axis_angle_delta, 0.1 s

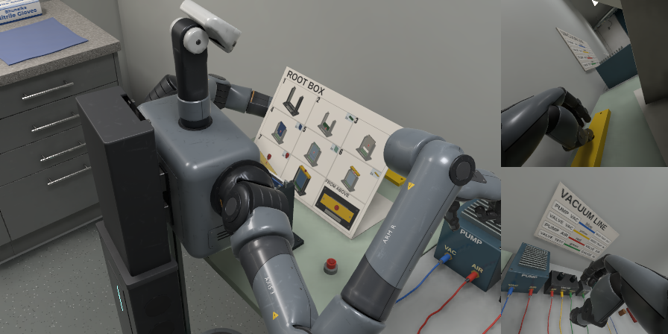R 369 -445 315, 22 -8 -97, 90 -37 24, 54, tips 17 11 124, 27 81 125, 6 82 125, -13 40 66. L 643 31 33, 22 -52 -82, -46 69 -56, 11, tips 17 -34 123, 25 -61 124, 6 -61 124, -13 -40 67. Base. Camera -309 -843 943, 40 69 -60, 87 -50 0

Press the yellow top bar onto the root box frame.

right position: 0.1 0.0 0.0; gripper: 5.4; thumb: 0.0 0.0 0.0; index: 0.0 0.0 0.0; middle: 0.0 0.0 0.0; ring: 0.0 0.0 -0.1
left position: -0.3 1.8 -0.1; rotation: 0.01 0.01 -1.00 0.5; gripper: 1.5; thumb: -0.1 0.3 0.1; index: 0.0 0.0 0.0; middle: 0.0 0.0 0.1; ring: 0.0 0.0 0.1
base: 0.0 0.0 0.0
